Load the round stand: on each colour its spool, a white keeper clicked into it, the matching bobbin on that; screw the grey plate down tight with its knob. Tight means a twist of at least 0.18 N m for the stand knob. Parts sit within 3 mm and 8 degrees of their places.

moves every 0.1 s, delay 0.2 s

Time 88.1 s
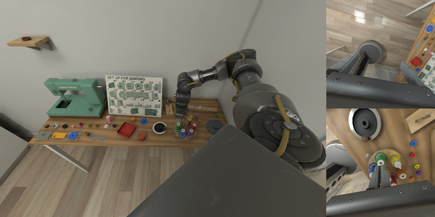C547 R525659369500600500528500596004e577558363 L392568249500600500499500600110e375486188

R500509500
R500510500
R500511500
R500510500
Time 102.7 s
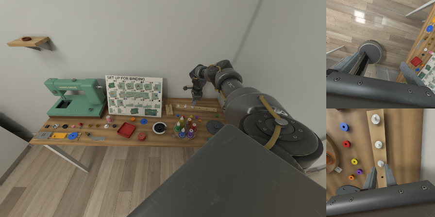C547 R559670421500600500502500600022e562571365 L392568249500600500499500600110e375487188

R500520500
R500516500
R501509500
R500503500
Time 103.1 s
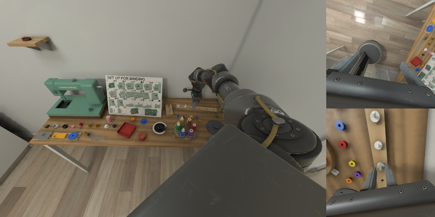C547 R559676421500600500502500600022e559576364 L392568249500600500499500600110e375487188

hold
R500500499500500500478
hold
hold
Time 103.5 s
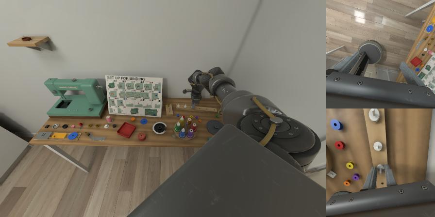C547 R559678421500600500502500600022e557578364 L392568249500600500499500600110e375487188

hold
R500499500
R500496500
R500492500
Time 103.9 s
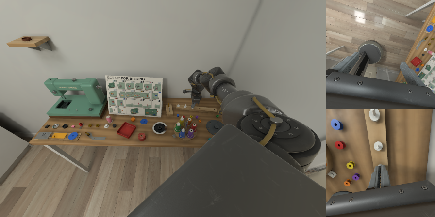C547 R559678420500600500502500600004e557578364 L392568249500600500499500600110e375487188

R500487500
R500483499
R499480492500501500500
R496476484500502500500
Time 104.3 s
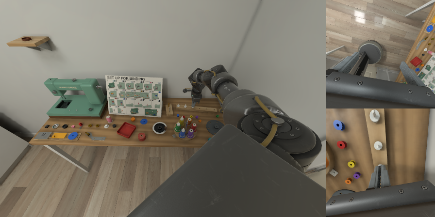C547 R559675420500600500502500600004e560575364 L392568249500600500499500600110e375487188

R494475471500504500500e545466494
R491476461500505500500e546471490
R489479454499505500500
R489481452499505500500
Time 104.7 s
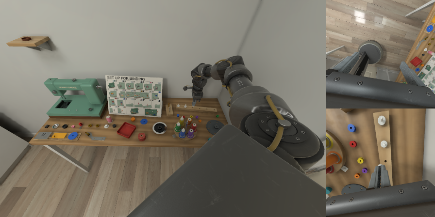C547 R558666414500600501505499600004e573564363 L392568249500600500499500600110e375487188

R489484451499505500500
R488487450499506501500
R488489449499506501500
R488490449499506500500
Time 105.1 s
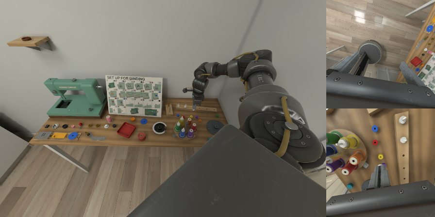C547 R554658396501600501512499599004e589557358 L392568249500600500499500600110e375486188

R489492449499506500500
R488495449499506500500
R489499451499505500500
R490503456499505500500
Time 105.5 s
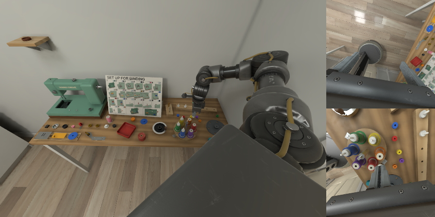C547 R549654376500600501521499598004e597555353 L392568249500600500499500600110e375486188

R493509468499504500500
R495512481
R498509492
hold
